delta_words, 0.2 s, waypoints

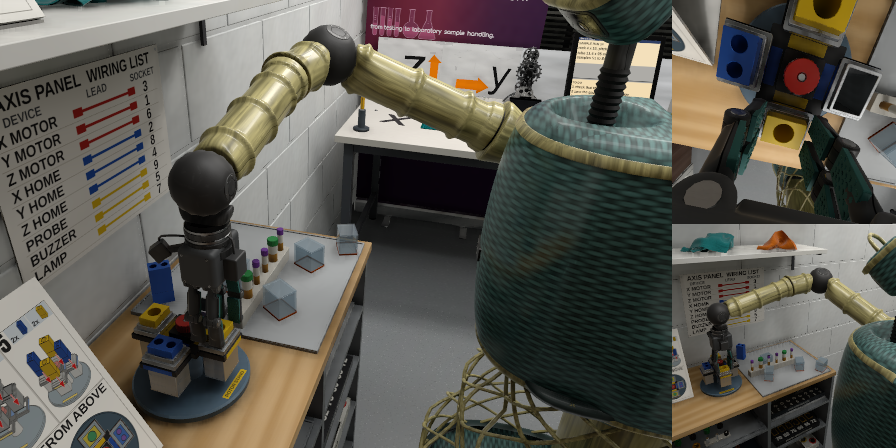R -164 515 628, 1 100 0, 30 0 95, 48. Camera 653, 2 48 88, 100 -3 0

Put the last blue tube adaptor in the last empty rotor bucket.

R left 6 up 23 away 10 ccw 2
